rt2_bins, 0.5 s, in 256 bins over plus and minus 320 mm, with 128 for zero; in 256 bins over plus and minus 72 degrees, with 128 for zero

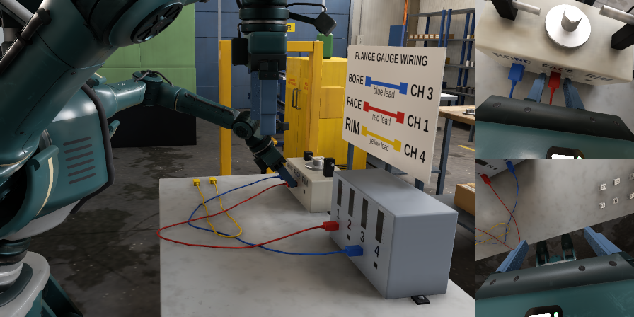R 406 -96 330, 0 0 -100, 0 -100 0, 110. L 561 451 55, 61 6 -79, 10 -99 1, 36. Base. Camera 323 -726 440, 7 96 -26, 100 -7 1

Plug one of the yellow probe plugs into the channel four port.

0 128 128 128 128 128 128 0 121 130 136 128 128 133 172 128 128 128
